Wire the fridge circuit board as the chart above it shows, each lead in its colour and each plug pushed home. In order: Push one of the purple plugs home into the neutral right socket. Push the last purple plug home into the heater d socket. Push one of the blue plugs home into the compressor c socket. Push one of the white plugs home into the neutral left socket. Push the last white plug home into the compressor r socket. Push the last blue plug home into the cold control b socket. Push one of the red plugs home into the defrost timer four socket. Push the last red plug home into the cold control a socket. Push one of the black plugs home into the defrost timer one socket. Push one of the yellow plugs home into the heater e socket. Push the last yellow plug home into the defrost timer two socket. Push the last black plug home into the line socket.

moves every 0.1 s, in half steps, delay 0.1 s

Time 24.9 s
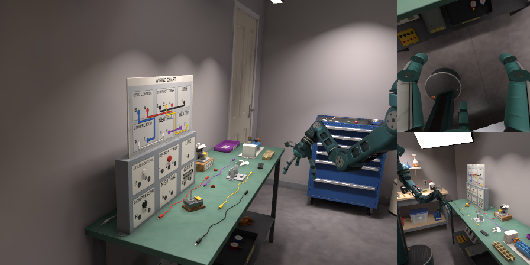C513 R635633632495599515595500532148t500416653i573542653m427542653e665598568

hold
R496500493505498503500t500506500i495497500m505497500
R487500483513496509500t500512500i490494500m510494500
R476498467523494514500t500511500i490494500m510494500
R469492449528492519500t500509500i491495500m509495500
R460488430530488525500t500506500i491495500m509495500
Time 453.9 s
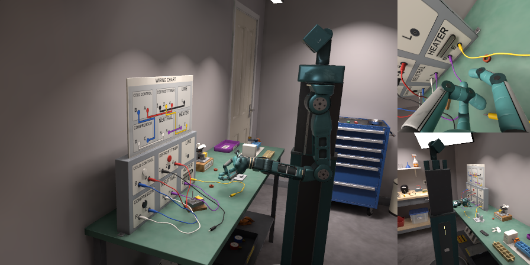C513 R534639630416551515552586499030t500529606i518510653m483510652e657625610

R544506478501474496500
R556514471498468486500
R563516471496468478500
R564518475496472470500
R564524477497476464500
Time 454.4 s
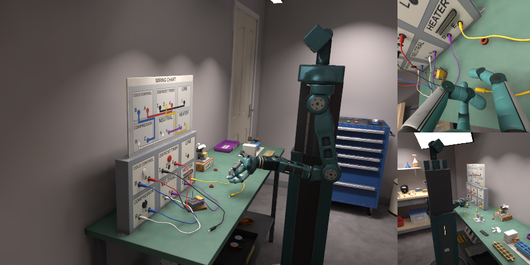C513 R548643623423563493562578512030t500529606i518510653m483510652e664623603

R554534484497482466500
R535542491497488474500
R517536495498494486500
hold
hold
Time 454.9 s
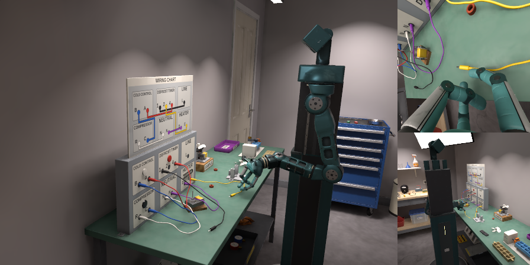C513 R557651621437576486574565517030t500529606i518510653m483510652e664622600

hold
hold
R487508497500496500500
R474514494499492498500
R469516492499492498500
R471516491500492500500
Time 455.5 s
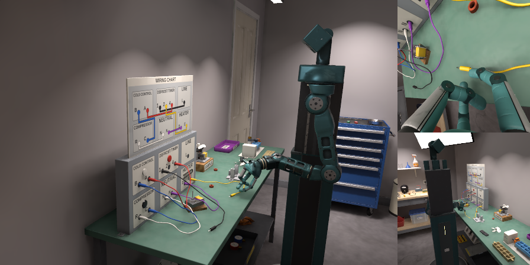C513 R555653620438577484574564520030t500529606i518510653m483510652e662623602

R473518491500492500500
R478522493500494500500
R486524495500496500500
R493524498
R498516499
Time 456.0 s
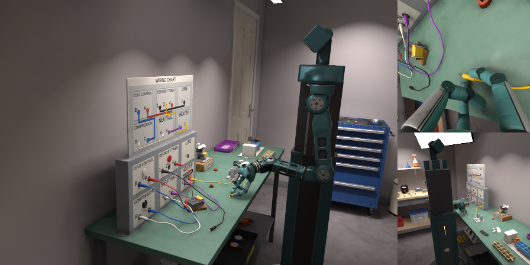C513 R548659618439577480573564524030t500529606i518510653m483510652e656625606

R500506500
hold
Rm498501501
Ri491495501m508495501
Ri481489491m519489491
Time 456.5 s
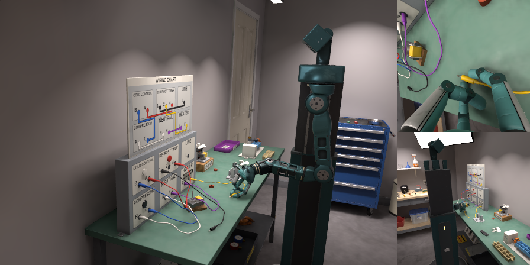C513 R548660618439577480573564524028t500529606i516509652m484509652e656625606

Ri483490491
Ri487494492m513493492
Ri487495493m512494493
Ri487495493m512494493
Ri487495493m512494493
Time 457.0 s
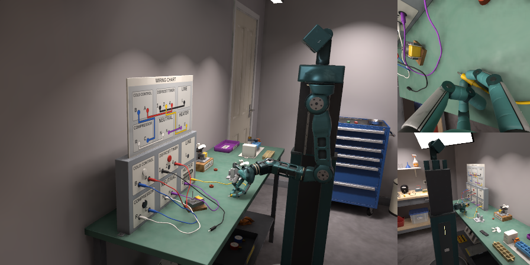C513 R548660618439577480573564524021t500529606i512507652m488507652e656625606

hold
R500502500
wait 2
R500498500
R500496500
R500494500
R500492500
R500488500
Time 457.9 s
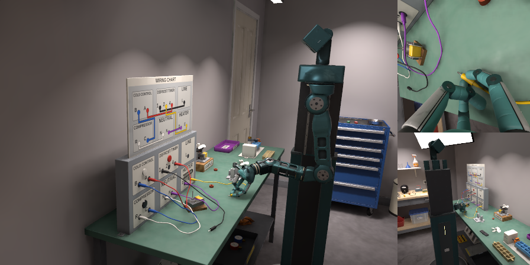C513 R548659618439577480573564524021t500529606i512507652m488507652e656625606

R500482500
R500478500
R500478500
R500480500
R500484500
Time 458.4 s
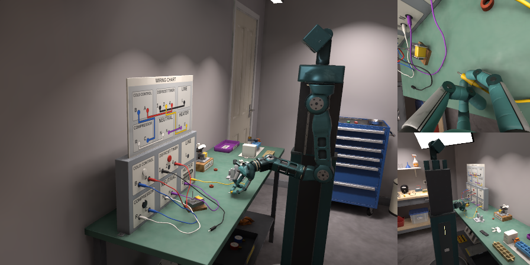C513 R548655618439577480573564524021t500529606i512507652m488507652e656625606

hold
hold
hold
R477478500503502512500
R452452500507504525500
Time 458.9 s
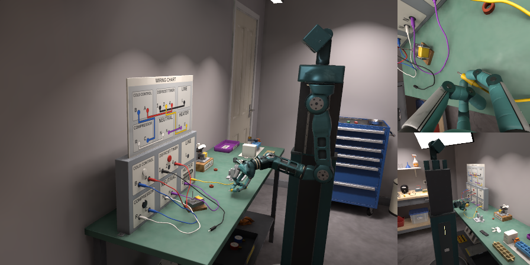C513 R548653618439577480573564524021t500529606i512507652m488507652e656625606

R434426499509506535500
R423410497509508541500
R422400496507512544500
R428394494505516542500
R438390491502520541500
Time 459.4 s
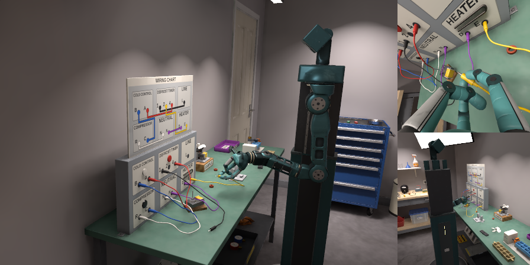C513 R528629618415552491549584525021t500529606i512507652m488507652e648626611

R444388490499524542500
R451392488493528537500
R459396484490532532500
R470412481485532522500
R480438478482530511500
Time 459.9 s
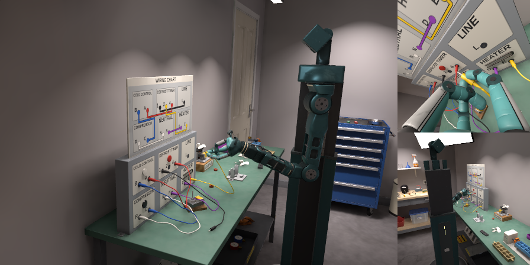C513 R515603615403524511525596514021t500529606i512507652m488507652e638626613

R488464470481528499500
R496484460479526489500
R502506444477522477500
R504526429481518466500
R493536417482516461500
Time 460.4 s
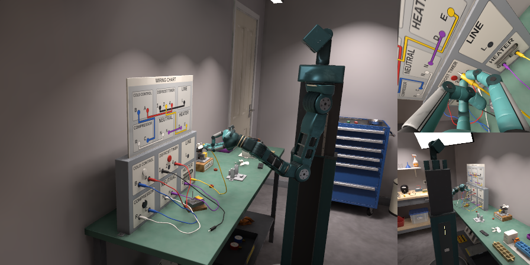C513 R512594606410531529529595489021t500529606i512507652m488507652e624624607

R472540410484516461500
R449536416482516463500
R432530429482516470500
R418528455479516475500
R409530485476514479500
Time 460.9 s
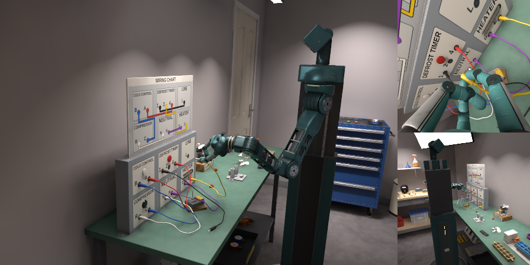C513 R501606582432565533556576466021t500529606i512507652m488507652e598610587

R411534509476510486500
R422536527479506491500
R438532531486502495500
R455522524491500498500
R475512515
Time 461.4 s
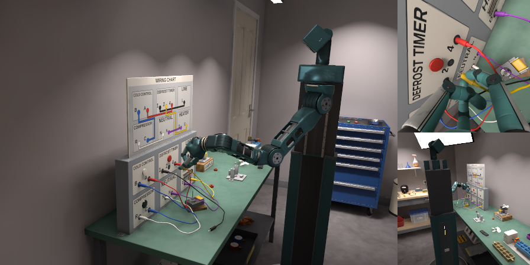C513 R481615585442577526561562450021t500529606i512507652m488507652e583598587

R491504506
hold
hold
hold
hold
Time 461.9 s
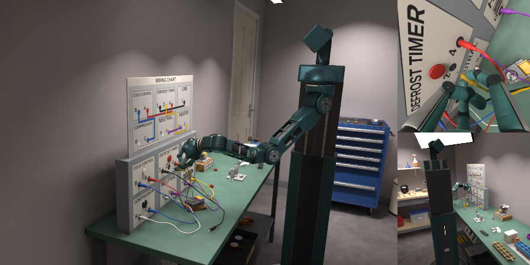C513 R479616587442577525561562450021t500529606i512507652m488507652e582597588

hold
R496496507499502498500
R489494513498504494500
R486496510
R488502503498502499500
R490504501
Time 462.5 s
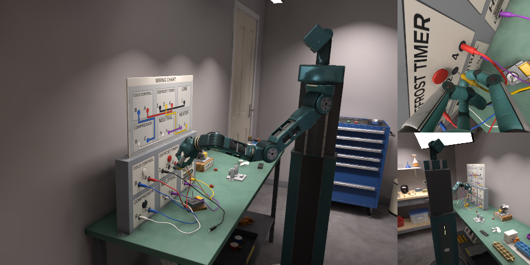C513 R477615589444579525561560448021t500529606i512507652m488507652e579594588

R492502500
R494502500
R494502502
R495500503
hold
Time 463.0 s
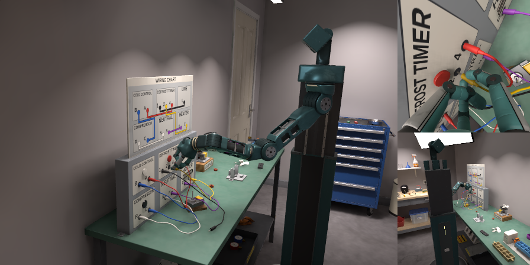C513 R475616589444579525561559448021t500529606i512507652m488507652e578593588

R496500501
R496500501
hold
hold
hold
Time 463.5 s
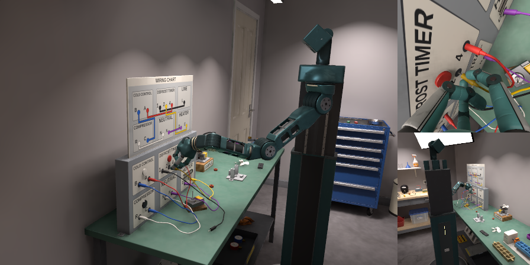C513 R474616589444579525561559448021t500529606i512507652m489507652e578592588

Ri482490487m517490487
Rm518490487
hold
hold
Ri484491490
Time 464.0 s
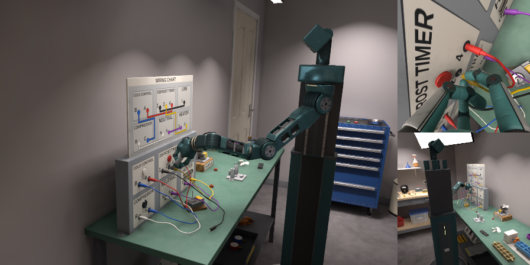C513 R474616589444579525561559448019t500529606i510506650m490506650e578592588

Ri484492490
hold
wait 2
R497500503
R493500504
R491498504
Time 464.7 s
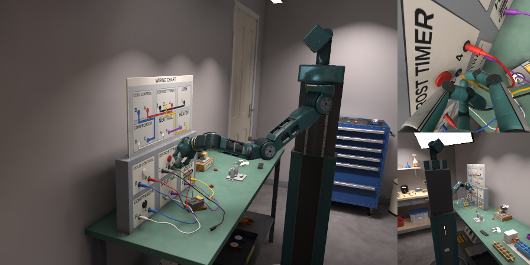C513 R474616589444579525561559448019t500529606i510506650m490506650e577592588

R489498507
hold
hold
hold
hold
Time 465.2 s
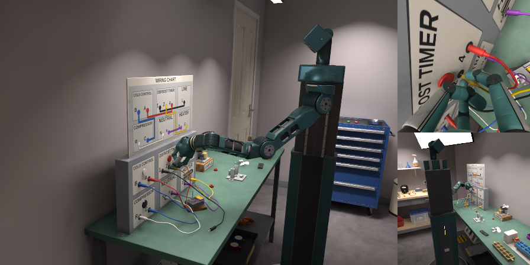C513 R473615590444579525561559448019t500529606i510506650m490506650e577591589

hold
Ri507504499m493504499
Ri511506498m489506498
hold
Ri513507499m487507499
Ri504502502m496502502
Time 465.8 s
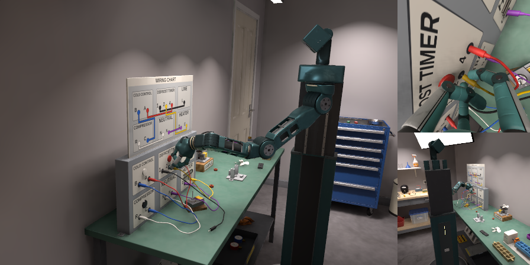C513 R472615590444579525561559448030t500529606i518510648m482510648e577591589

Ri500500504m501500504
Ri496498504m504498504
hold
hold
hold
